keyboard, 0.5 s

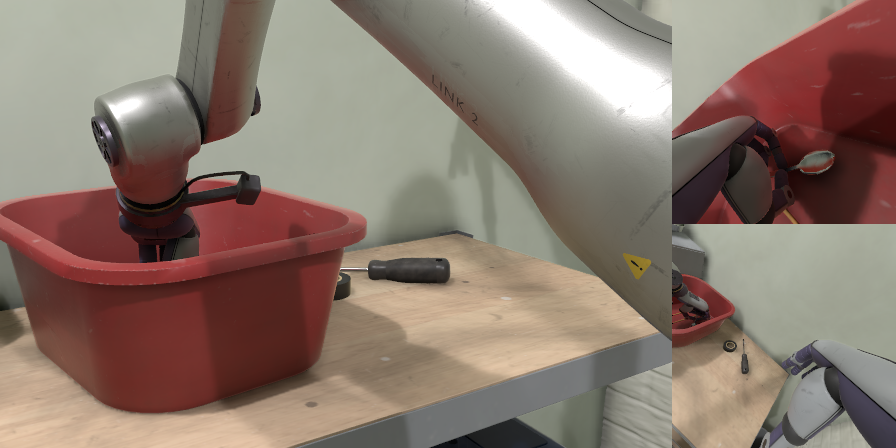R 324 -45 858, -1 100 1, -67 -1 74, 106, tips 16 -12 136, 28 115 137, 6 116 138, -18 116 134. L -162 296 794, 0 100 1, 15 1 -99, 0, tips 17 -41 113, 24 -56 114, 5 -32 82, -11 -28 72. Camera 1105, 0 23 97, 100 -1 0

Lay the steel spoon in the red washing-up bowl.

L> f5
